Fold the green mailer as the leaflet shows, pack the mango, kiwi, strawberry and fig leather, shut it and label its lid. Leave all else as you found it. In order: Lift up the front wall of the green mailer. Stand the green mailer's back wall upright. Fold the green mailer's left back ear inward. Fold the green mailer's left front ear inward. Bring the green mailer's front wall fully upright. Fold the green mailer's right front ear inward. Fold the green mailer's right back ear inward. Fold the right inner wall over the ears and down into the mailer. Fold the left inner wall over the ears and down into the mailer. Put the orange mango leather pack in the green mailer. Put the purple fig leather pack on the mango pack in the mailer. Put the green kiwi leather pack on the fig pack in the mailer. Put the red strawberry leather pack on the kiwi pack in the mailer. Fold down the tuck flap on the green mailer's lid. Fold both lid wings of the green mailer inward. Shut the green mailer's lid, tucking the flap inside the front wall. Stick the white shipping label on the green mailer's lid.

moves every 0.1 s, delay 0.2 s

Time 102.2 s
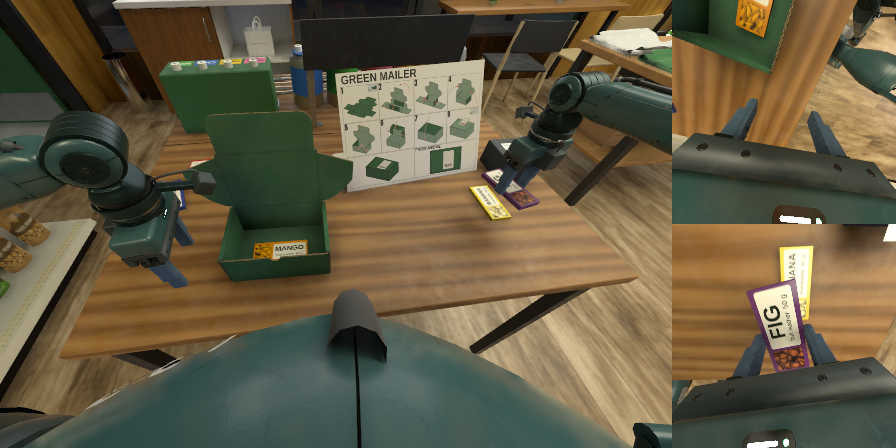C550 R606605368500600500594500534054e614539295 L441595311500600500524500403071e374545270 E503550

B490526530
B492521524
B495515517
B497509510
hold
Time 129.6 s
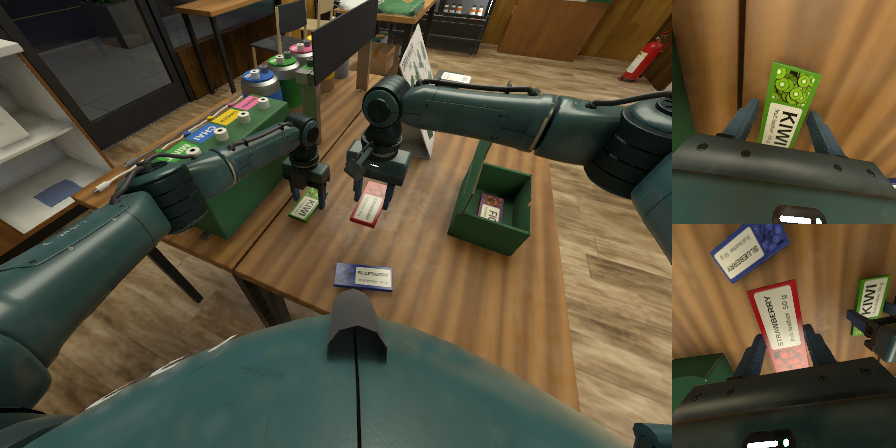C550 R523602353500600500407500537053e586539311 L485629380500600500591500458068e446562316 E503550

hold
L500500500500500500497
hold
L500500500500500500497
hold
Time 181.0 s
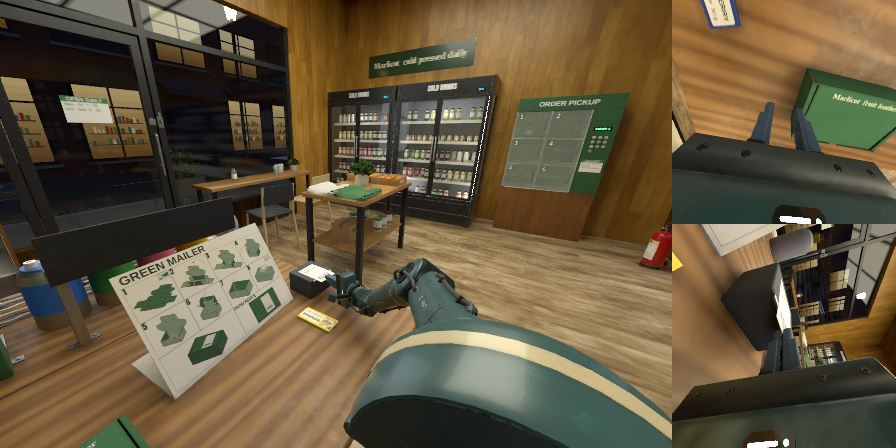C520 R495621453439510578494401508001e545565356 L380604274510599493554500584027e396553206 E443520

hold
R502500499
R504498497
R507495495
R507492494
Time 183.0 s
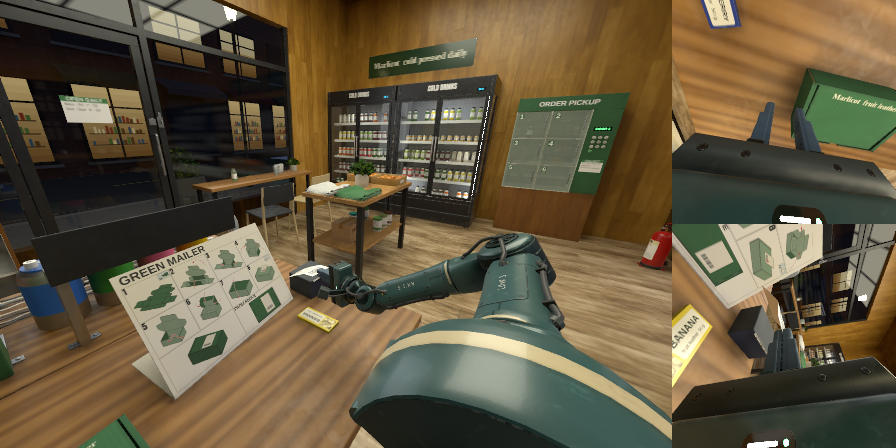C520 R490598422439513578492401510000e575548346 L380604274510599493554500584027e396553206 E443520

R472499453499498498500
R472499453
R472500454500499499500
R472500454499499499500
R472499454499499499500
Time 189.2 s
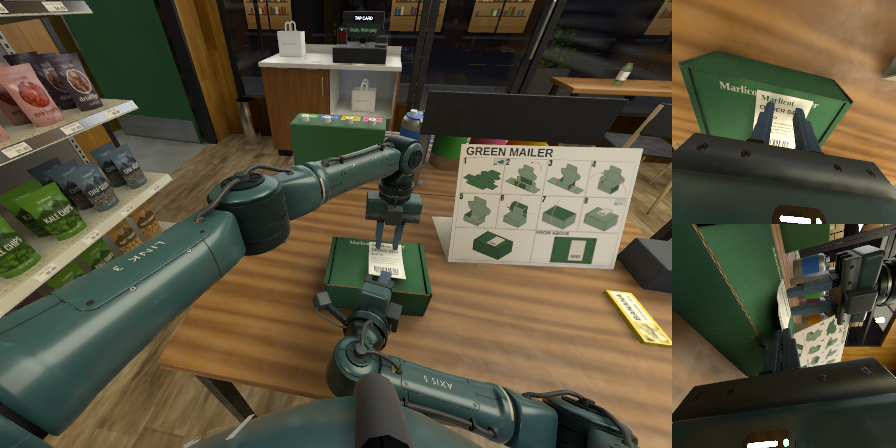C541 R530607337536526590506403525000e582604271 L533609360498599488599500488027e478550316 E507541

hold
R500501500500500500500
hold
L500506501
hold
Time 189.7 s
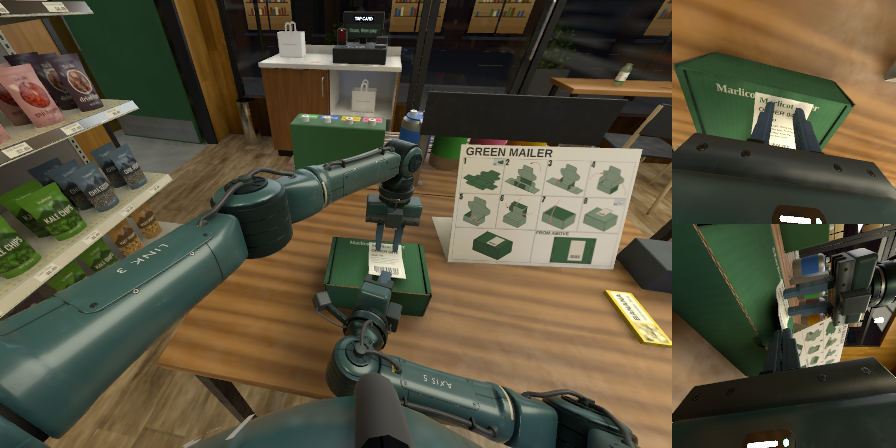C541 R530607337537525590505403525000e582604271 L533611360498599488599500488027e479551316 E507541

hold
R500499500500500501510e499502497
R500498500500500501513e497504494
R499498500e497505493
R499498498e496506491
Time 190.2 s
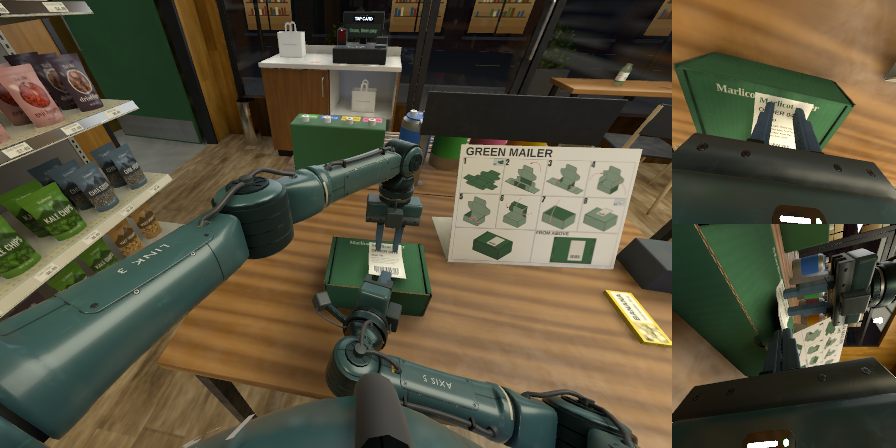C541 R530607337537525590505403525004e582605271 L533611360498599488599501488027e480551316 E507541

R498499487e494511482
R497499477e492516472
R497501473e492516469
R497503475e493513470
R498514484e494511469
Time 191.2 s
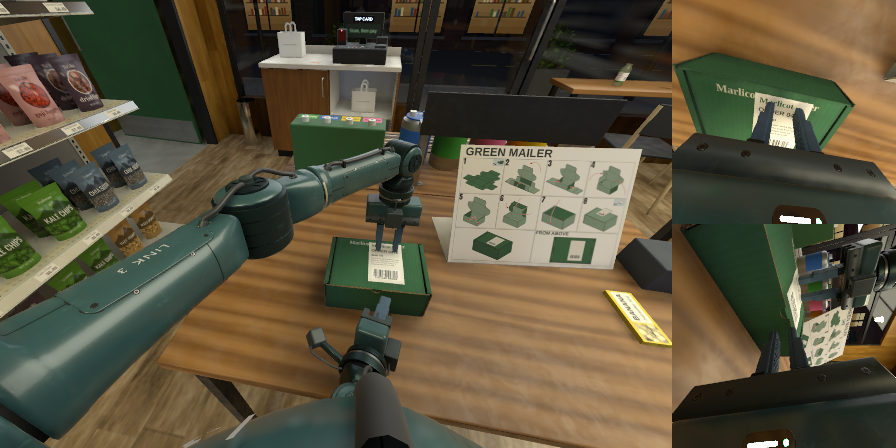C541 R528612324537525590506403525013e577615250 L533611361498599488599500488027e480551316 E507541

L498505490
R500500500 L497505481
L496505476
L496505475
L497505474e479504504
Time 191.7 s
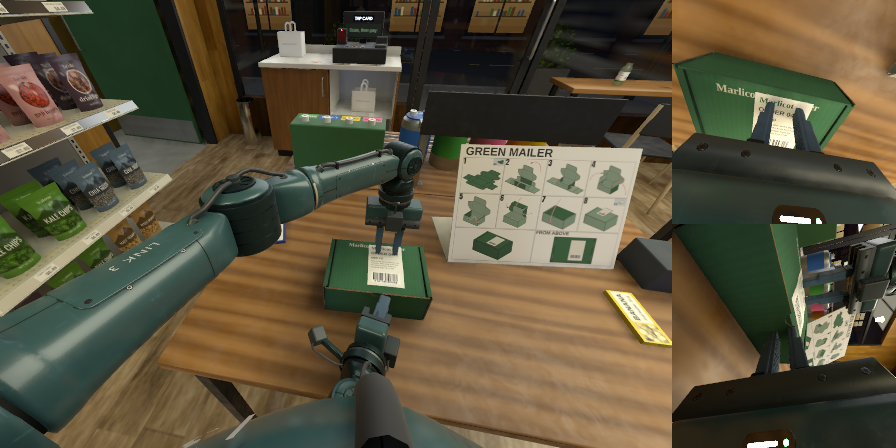C541 R529615326537525590506403525013e577614250 L533611357499599489599500488027e474552318 E507541

L496504474
L496504474
L496504475
L497503476
L497502477
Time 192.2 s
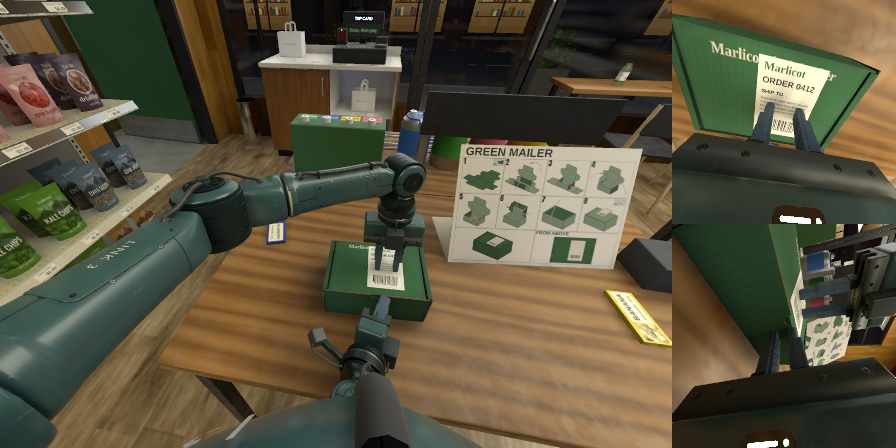C541 R529615326537525590506403525013e577615250 L531611345499599489599500488027e463554320 E507541

L498495485
R502500499499500500514 L498486493
R508495488 L491474501
R516489478500500500518 L483468503501500500511e484482505
R523485478 L473469502e475482505
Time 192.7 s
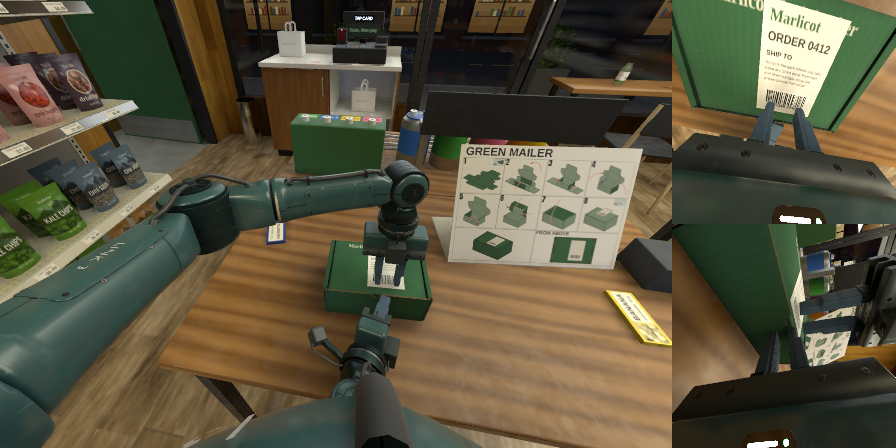C541 R529615326536525590506403525014e577614249 L530610336499599488599500488027e459554321 E507541

R528484483500500500510 L465474501500500500517
R532483489 L458479500
R535481492500500500510e533486492 L455481499500500500508
R536481494e534483493 L454482499
R533482494e531484493 L456484499499500501500
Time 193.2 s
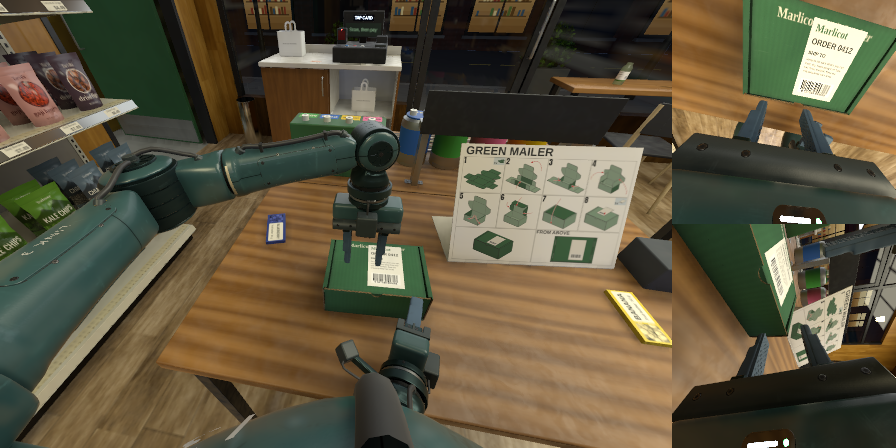C541 R542607316536526590506404526046e590612243 L514594336499599488599499488047e443547322 E507541

R520489496 L473491499
L491497500
hold
hold
hold
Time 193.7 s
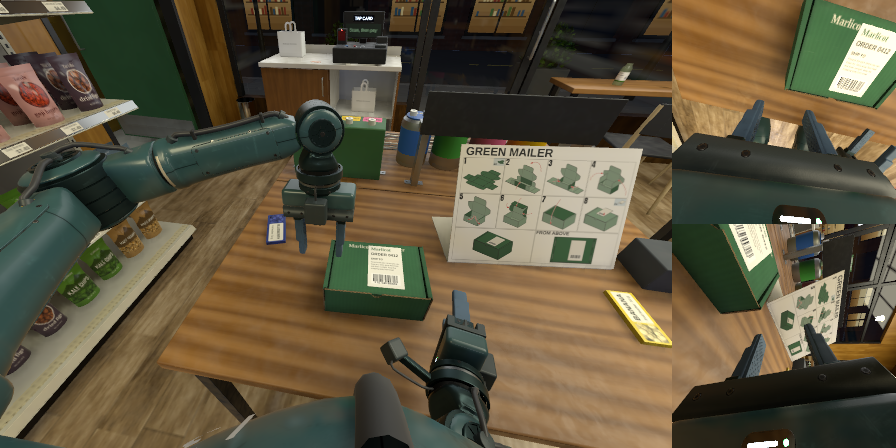C541 R555600314536526590506404526055e603606240 L497587336499599488599500489055e427544320 E507541

hold
hold
hold
hold
hold
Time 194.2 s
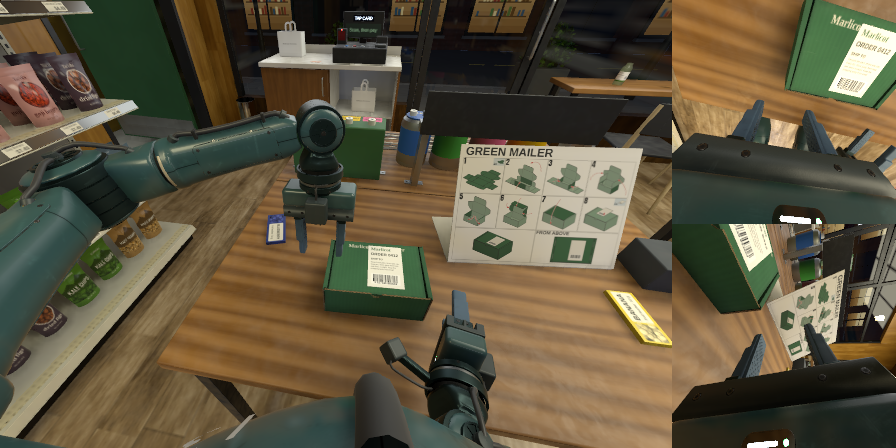C541 R555600314536526590506403525055e603606240 L498587336498599488599500489055e428544320 E507541

hold
hold
hold
hold
hold
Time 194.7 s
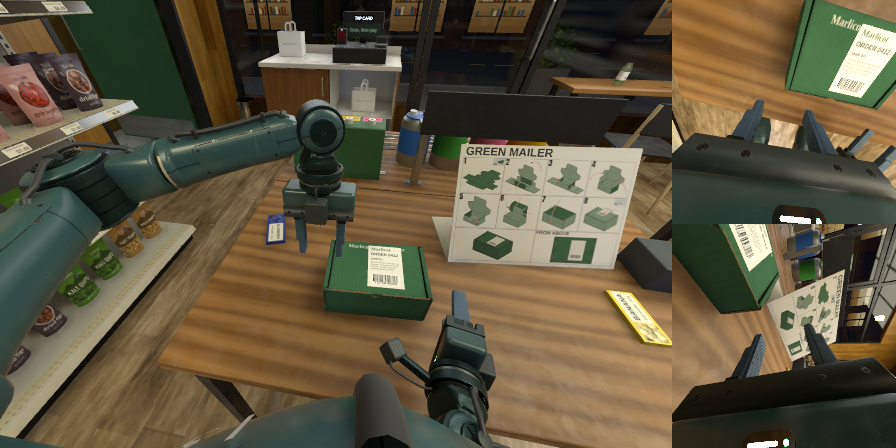C541 R555600314536526590506403525055e603606240 L498587336498599488599500489055e428544320 E507541

done
